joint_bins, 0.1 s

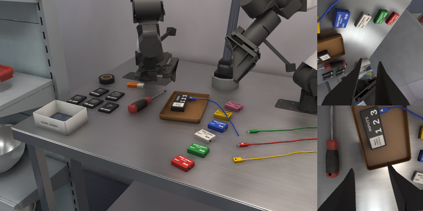R joints 33 20 82 84 80 22, 283 -98 123, -19 9 -98, -17 98 12, 56. L joints 49 -35 133 33 99 -44, 282 127 163, 59 -46 -66, 79 17 59, 28. Camera 1171 386 548, -77 -44 -46, -48 87 -3

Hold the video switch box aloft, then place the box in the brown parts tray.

127 128 128 128 128 127 191 128 128 128 128 128 128 94
